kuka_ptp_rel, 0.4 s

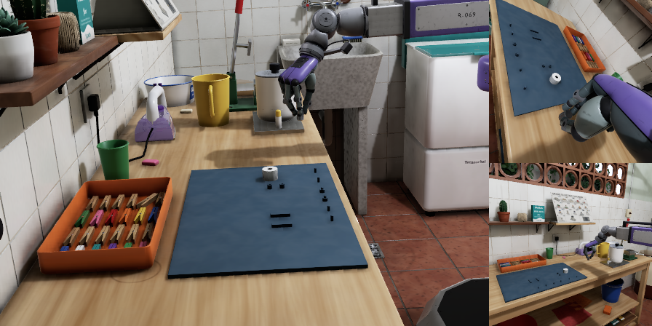R joints 29 89 72 27 -61 -47, 641 -230 135, 1 2 -100, 98 19 1, 10, tips 15 34 122, 23 59 122, 6 60 123, -8 29 64, -17 31 57. Torso joints 687. Base. Camera 1528 1010 513, -47 -82 -32, -86 51 -6

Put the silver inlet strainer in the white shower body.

PTP_REL {A1 8.74, A2 2.79, A3 4.0, A4 0.32, A5 -3.39, A6 0.30}
GRIP(0.0)
